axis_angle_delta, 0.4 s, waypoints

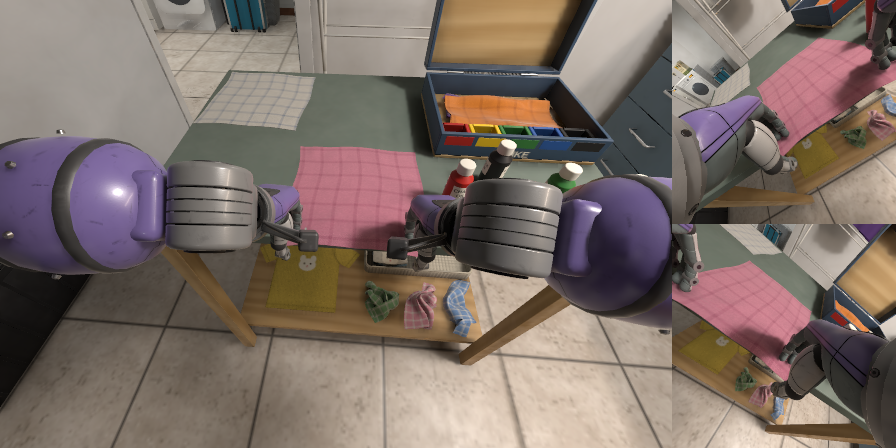R 445 -97 15, 1 0 -100, 100 6 1, 39, tips 15 21 124, 21 73 125, 4 76 125, -12 71 122. L 445 105 16, 1 0 -100, -100 5 -1, 37, tips 15 -22 125, 21 -73 126, 4 -76 126, -13 -71 122. Base. Head 5 52. Camera 189 7 394, 61 5 -79, 9 -100 0

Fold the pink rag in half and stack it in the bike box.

right position: 0.0 0.0 -0.2; rotation: 0.24 0.97 -0.04 0.2; gripper: 3.4; thumb: 0.1 0.1 0.1; index: 0.0 0.0 0.1; middle: 0.0 -0.4 0.1; ring: 0.0 -0.2 0.0
left position: -0.1 -0.1 0.0; rotation: -0.02 1.00 -0.06 0.3; gripper: 2.6; thumb: 0.0 -1.0 -0.2; index: 0.0 0.6 -0.1; middle: 0.0 0.4 -0.1; ring: 0.0 0.3 0.0
base: 0.0 0.1 0.0
head: 0.1 0.0
